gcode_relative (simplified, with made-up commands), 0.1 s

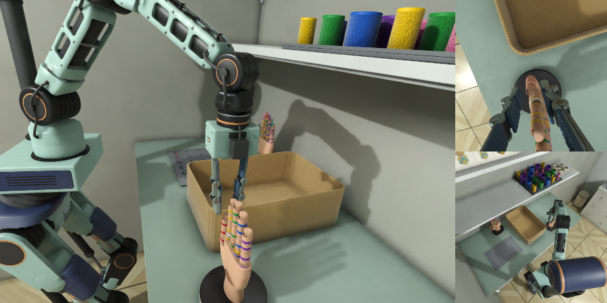R 479 -311 201, 0 0 -100, 99 16 0, 32. Base. Camera 377 -792 531, 18 90 -39, 98 -17 6

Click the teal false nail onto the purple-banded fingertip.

G91 G1 X1.8 Y20.0 Z3.2
